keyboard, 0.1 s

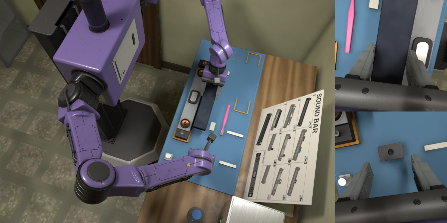R 106 1069 315, 13 92 37, 95 0 -32, 68. L 157 1072 594, -13 92 -38, -95 0 32, 54. Base. Camera 1160, -2 90 43, 100 2 0

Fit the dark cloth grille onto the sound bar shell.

L> a8 f3 s2 x10
